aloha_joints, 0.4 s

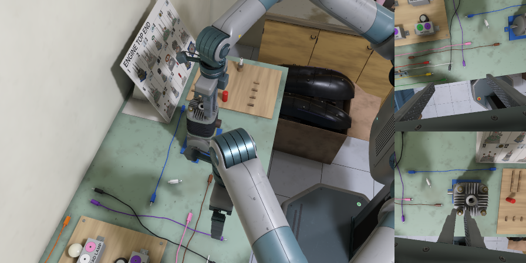R joints 118 4 -112 77 -58 79 72, 627 57 1052, 0 0 -100, -12 -99 0, 19. L joints 116 63 -92 111 -71 105 -129, 505 376 1100, 0 0 -100, 1 -100 0, 128. Torso joints 650. Base. Camera 466 737 1924, 16 -55 -82, -96 -29 0
[2.024, 1.094, -1.601, 1.945, -1.238, 1.834, -2.244, 1.00, 2.063, 0.064, -1.948, 1.344, -1.009, 1.383, 1.257, 0.15, 0.650, 0.000, 0.000, 0.000]

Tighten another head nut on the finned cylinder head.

[2.024, 1.094, -1.601, 1.944, -1.238, 1.834, -2.244, 1.00, 2.048, 0.183, -1.880, 1.418, -1.074, 1.449, 0.806, 0.15, 0.650, 0.000, 0.000, 0.000]
